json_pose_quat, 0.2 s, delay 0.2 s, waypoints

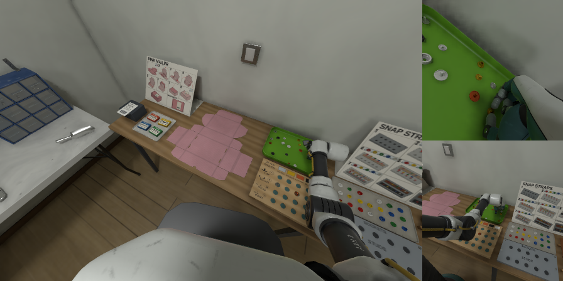R 584 -444 800, 0 0 -100, 96 -29 0, 3, tips 18 33 107, 18 58 108, 7 44 68, -10 40 61, -21 40 55. Base. Camera 69 11 1498, 58 13 -80, 20 -98 -1
{"arm": {"position": [0.584, -0.444, 0.800], "rotation": [0.002, -0.803, -0.595, -0.001], "gripper": 0.003, "thumb": [0.018, 0.033, 0.107], "index": [0.018, 0.058, 0.108], "middle": [0.007, 0.044, 0.068], "ring": [-0.010, 0.040, 0.061], "little": [-0.021, 0.040, 0.055]}, "base": [0.000, 0.000, 0.000]}

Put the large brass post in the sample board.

{"arm": {"position": [0.582, -0.444, 0.817], "rotation": [0.001, -0.800, -0.600, -0.002], "gripper": 0.000, "thumb": [0.019, 0.038, 0.104], "index": [0.019, 0.054, 0.105], "middle": [0.007, 0.044, 0.064], "ring": [-0.010, 0.041, 0.058], "little": [-0.021, 0.041, 0.052]}, "base": [0.000, 0.000, -0.001]}
